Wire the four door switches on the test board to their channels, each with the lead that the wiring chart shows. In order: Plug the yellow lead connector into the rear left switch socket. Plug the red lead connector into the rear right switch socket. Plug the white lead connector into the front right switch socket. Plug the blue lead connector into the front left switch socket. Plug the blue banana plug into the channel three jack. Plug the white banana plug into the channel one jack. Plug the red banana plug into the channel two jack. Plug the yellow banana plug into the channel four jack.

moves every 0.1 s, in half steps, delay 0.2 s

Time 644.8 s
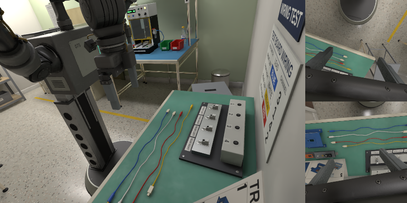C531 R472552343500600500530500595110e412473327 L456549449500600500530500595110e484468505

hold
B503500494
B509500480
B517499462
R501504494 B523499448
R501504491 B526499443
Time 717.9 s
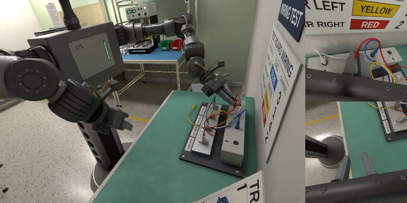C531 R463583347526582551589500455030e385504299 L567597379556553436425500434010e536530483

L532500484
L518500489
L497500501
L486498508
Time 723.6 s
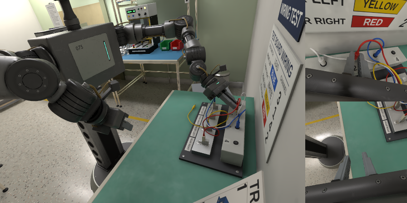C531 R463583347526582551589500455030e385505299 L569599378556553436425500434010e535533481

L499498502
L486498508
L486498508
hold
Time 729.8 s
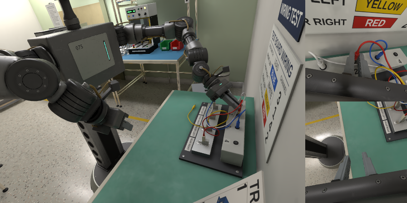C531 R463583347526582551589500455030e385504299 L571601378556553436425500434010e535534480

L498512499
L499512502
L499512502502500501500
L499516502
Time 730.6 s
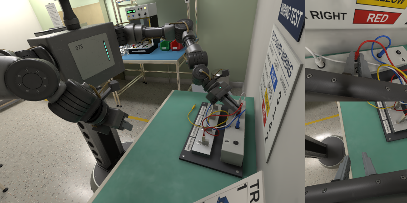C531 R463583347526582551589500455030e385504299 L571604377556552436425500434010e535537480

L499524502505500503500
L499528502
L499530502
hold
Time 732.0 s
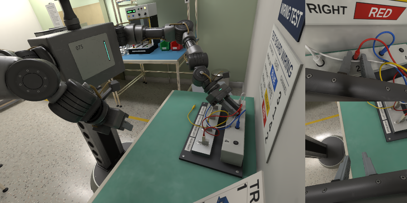C531 R463583347526582551589500455030e385504299 L571607378555555437425500434022e535538479

L479474525e507474525
L463448543502500501500e510454543
L452426555505506503508e509432556
L450412559516520512500
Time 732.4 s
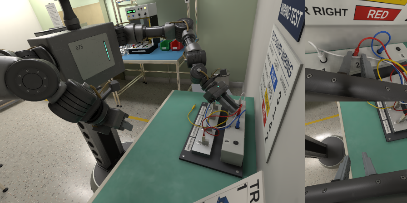C531 R463583347526582551589500455030e385504299 L568603381555555437425500434022e535536481

L452418555532538521500
L451440562547550527500
L447466568556556528500
L444486574562560524500
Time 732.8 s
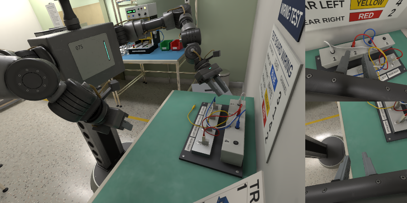C531 R463583348526582551589500455030e385504299 L558587392539568437415501448030e536520493

L444496574565560519500
L442506573566560513500
L446516570566560506500e467438414
L450532563566562497500
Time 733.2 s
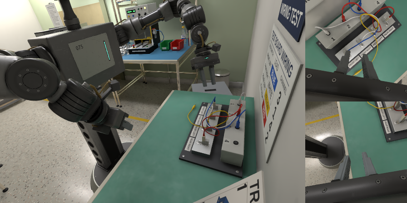C531 R463583348526582551589500455030e385504299 L547585406507592462401502486030e533505493

L457546558566562490500
L465562549563560483500e464512375
L473574540559556481500e464536375
L481586526545544482500
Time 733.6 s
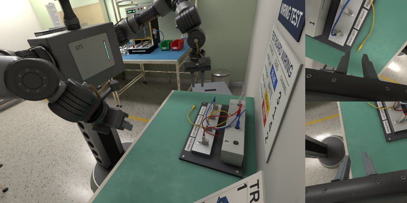C531 R463583347526582551589500455030e385504299 L538592418503600504404502528030e526495474

L488590516530530485500
L492574509514516492500
L495550504
L499524502
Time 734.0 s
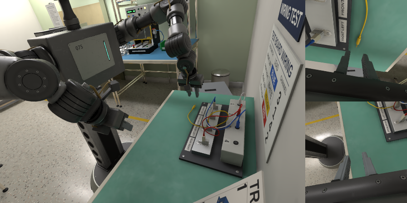C531 R463583347526582551589500455030e385504299 L534608423518594528415501553030e521504454

L500510500500500500500
hold
hold
hold
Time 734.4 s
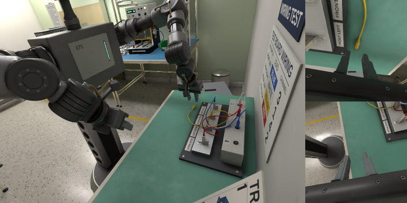C531 R463583348526582551589500455030e385504299 L534613423519594528416501554030e521509451

L501510503506500497491
L501520505515500490500
L501534505528500484500
L502538504534498478500
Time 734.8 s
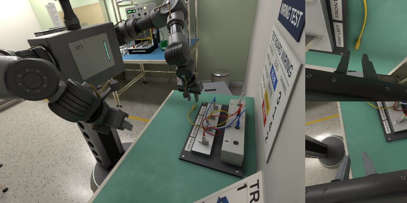C531 R463583348526582551589500455030e385504299 L534614424520593531416500554029e520510450

L501542503529498482500
L499540502516500488500
L501534503507500495500
L501522505502500497479
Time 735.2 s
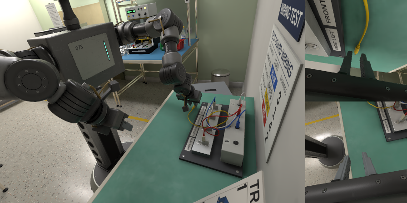C531 R463583347526582551589500455030e385504299 L535622424530582548415500553021e512521435

L501510503
hold
hold
hold
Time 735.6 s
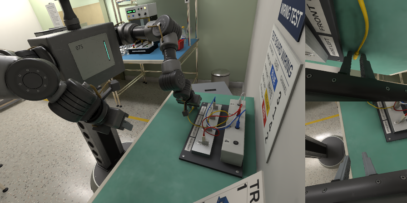C531 R463583348526582551589500455030e385504299 L534626425532581550415500553013e510526432

hold
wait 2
L503488499
L501470498
L502438497
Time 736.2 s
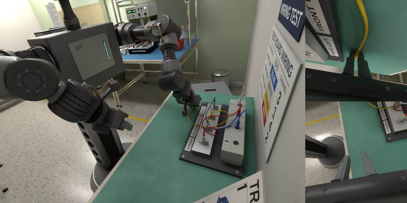C531 R463583347526582551589500455030e385504299 L534626425532581550415500553010e509526432

L501412491496496502500
L503390483486486508500e505400531
L504380472475476516500e508386546
L509382461461464519500e522396570
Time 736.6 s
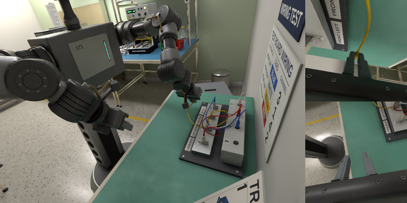C531 R463583347526582551589500455030e385504299 L535613423530582548415501552010e510517434

L509394448450456522500e535422587
L514406432442452520500
L516418417440452516500
L519432403438450511500
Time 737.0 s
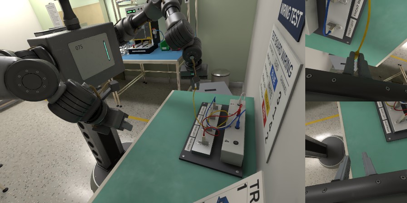C531 R463583347526582551589500455030e385504299 L536590415510595528404501529010e514498446

L521446392437450505500
L526460383437448498500
L528470380435448492500
L527476377435448488500
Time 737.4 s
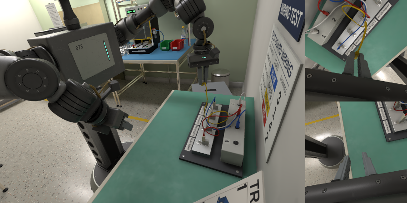C531 R463583347526582551589500455030e385504299 L540578395501599489400501496010e521494461

L525476376437448482500
L525480376440450477500
L525486376442452473500
L528502375452456472500
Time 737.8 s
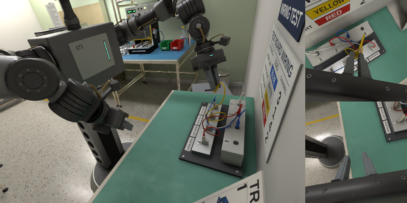C531 R463583348526582551589500455030e385504299 L546572372521586453408501461010e526501465

L526522379459462474500
L520562401473474480500
L513598434485486487500
L508614470
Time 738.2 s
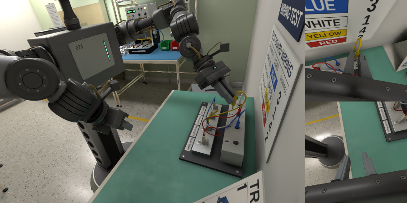C531 R463583347526582551589500455030e385504299 L551574348549563440422500437010e522512452

L502608492
L499584502
L497554501
L498526499
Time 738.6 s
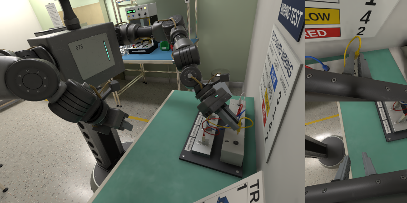C531 R463583347526582551589500455030e385504299 L553594342553559439425500434010e519528443

hold
hold
hold
L499502502
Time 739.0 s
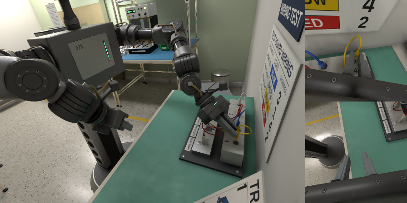C531 R463583347526582551589500455030e385504299 L553599342553559439425500434010e519533443

L502506501
L502510501
L502512501
L499512502
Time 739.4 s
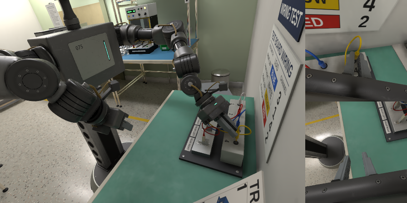C531 R463583347526582551589500455030e385504299 L553600342553559439425500434010e519533443

L499512502
L497510501
L500512500502498501500
L500514500
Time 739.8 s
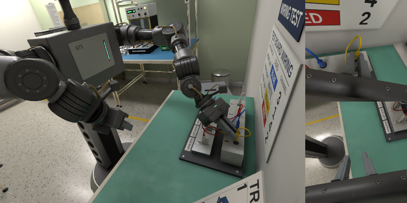C531 R463583347526582551589500455030e385504299 L553602342553558439425500434010e518535443

L499516502
L499518502
L499516502
L499518502502502504500
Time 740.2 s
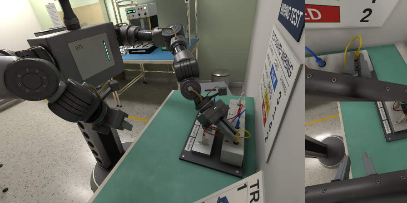C531 R463583347526582551589500455030e385504299 L553604342554558440425500433010e518536442

L499522502504502505500
L499526502
L499528502
L499526502
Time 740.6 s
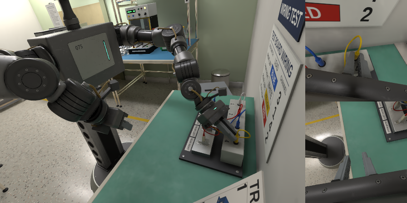C531 R463582348526582551589500455030e385504299 L553605342554558439425500434010e518537442

hold
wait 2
L499514502
L499508502506500506512
L499506502
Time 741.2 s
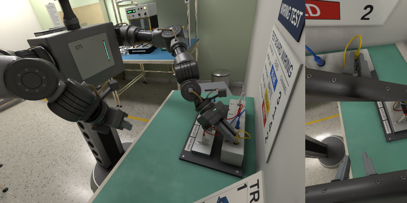C531 R463583348526582551589500455030e385504299 L553606342554558439425500434010e518538442

hold
L499502502502500501500
L496496502
L489488512
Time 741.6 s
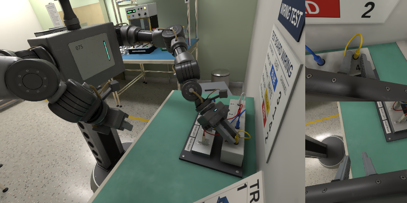C531 R463583347526582551589500455030e385504299 L553607342553560440425500434022e518538442

L477476524
L453458545e525452533
L430442561502500501538
L414432573503500502500
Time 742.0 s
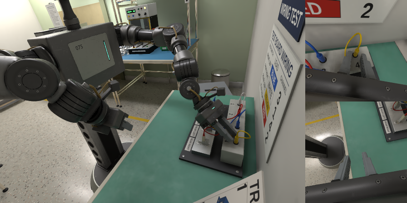C531 R463583347526582551589500455030e385504299 L550604344553560440425500434022e519535444

L408430576504500505500
L404430574508500507500e502432517
L405432572509500508500
L402432573509500508500e475410488
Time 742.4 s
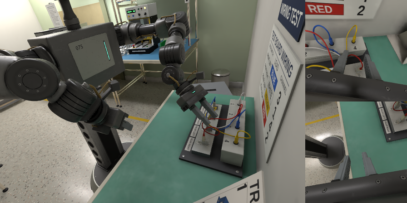C531 R463583348526582551589500455030e385504299 L534592357552562441425500434046e524524451

L401432572509500508500e453376482
L407438569510498506500e431350479
L420448562509498505500e425366482
L443464546e436398491
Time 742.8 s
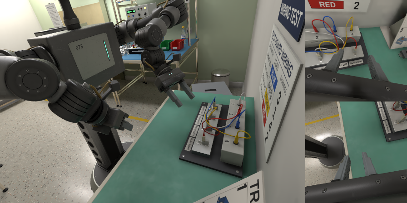C531 R463583347525582551589500455030e385504299 L515579371548567443424499435060e520506451

L465478528e452432495
L485490514e470462496
hold
L499500502
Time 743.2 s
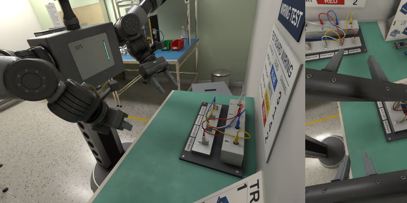C531 R463583347526582551589500455030e385504299 L503571381547570446425499434060e508485449

hold
hold
hold
hold
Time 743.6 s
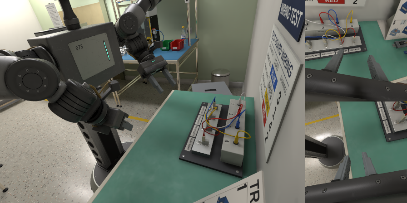C531 R463583347526582551589500455030e385504299 L502570381547570446425499434060e506483448

hold
hold
hold
hold
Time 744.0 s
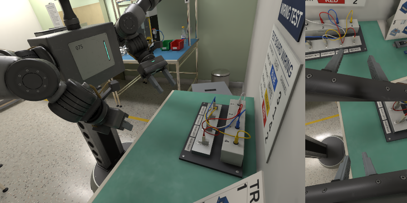C531 R463583347526582551589500455030e385504299 L502570381547570446425500434060e506483448

hold
hold
hold
hold
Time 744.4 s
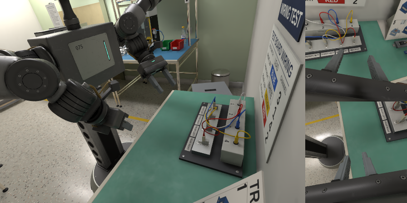C531 R463583347526582551589500455030e385504299 L502570381547570446425500434060e506483448

done
